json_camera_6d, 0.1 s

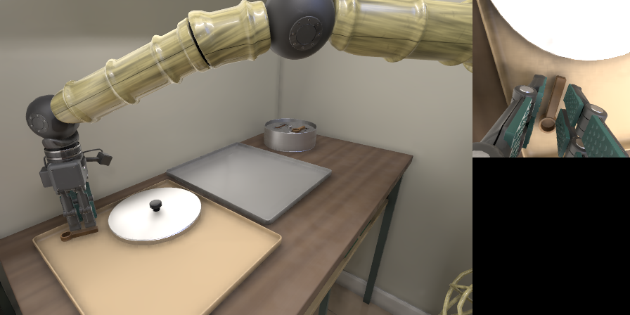R -349 135 612, 2 92 39, 38 35 -86, 23. Base. Camera 408, -1 -92 -40
{"arm": {"position": [-0.349, 0.135, 0.612], "rotation": [0.926, -0.163, 0.342, 0.378, 0.352, -0.856], "gripper": 0.023}, "base": [0.000, 0.000, 0.000]}

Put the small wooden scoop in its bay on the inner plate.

{"arm": {"position": [-0.349, 0.137, 0.611], "rotation": [0.922, -0.166, 0.349, 0.386, 0.350, -0.853], "gripper": 0.023}, "base": [0.000, 0.000, 0.000]}
